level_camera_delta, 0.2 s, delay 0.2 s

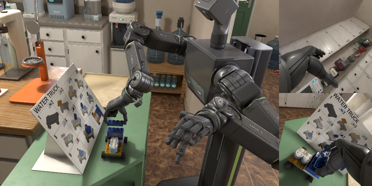R -75 559 796, -1 100 1, -100 -1 4, 42, tips 13 1 104, 13 75 105, 5 36 61, -8 34 54, -18 33 49. L 91 353 399, -52 50 -69, 30 87 40, 81, tips 13 10 103, 18 -89 104, 3 -90 105, -11 -90 102, -24 -88 86. Base. Camera 690, 2 47 88, 100 -4 0

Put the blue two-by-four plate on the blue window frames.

R500512501500500500497t500502500i500498500m500500500r500500500l500500500 L500500500t500500500i500500500m500500500r500500500 B500500500
